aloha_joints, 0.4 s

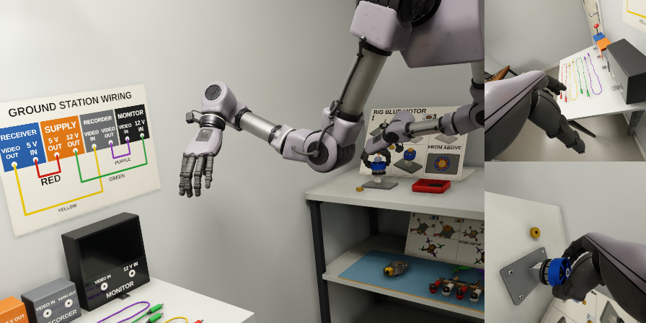R joints -5 27 86 6 -34 -21, 477 -524 91, 20 -55 -81, 94 34 0, 51, tips 15 13 124, 23 79 125, 5 79 125, -12 43 56, -28 41 51. L joints 24 1 89 -40 -115 93, 485 385 254, 9 3 -100, 33 -95 0, 96, tips 15 12 123, 26 -105 124, 5 -106 125, -16 -106 122, -40 -102 103. Torso joints 805. Base. Camera -362 1111 516, 68 -71 -19, -74 -67 -12
[0.417, 0.013, 1.556, -0.705, -2.010, 1.631, 1.00, 0.015, 0.012, 0.123, 0.026, -0.105, 0.124, 0.005, -0.106, 0.125, -0.016, -0.106, 0.122, -0.040, -0.102, 0.103, -0.092, 0.476, 1.495, 0.101, -0.596, -0.375, 0.53, 0.015, 0.013, 0.124, 0.023, 0.079, 0.125, 0.005, 0.079, 0.125, -0.012, 0.043, 0.056, -0.028, 0.041, 0.051, 0.805, 0.000, 0.000, 0.000]

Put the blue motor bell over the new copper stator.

[0.417, 0.013, 1.556, -0.705, -2.010, 1.631, 1.00, 0.015, 0.012, 0.123, 0.026, -0.105, 0.124, 0.005, -0.106, 0.125, -0.016, -0.106, 0.122, -0.040, -0.102, 0.103, -0.084, 0.464, 1.461, 0.096, -0.570, -0.384, 0.38, 0.017, 0.031, 0.121, 0.023, 0.070, 0.124, 0.005, 0.069, 0.123, -0.012, 0.042, 0.056, -0.028, 0.040, 0.051, 0.805, 0.000, 0.000, 0.000]
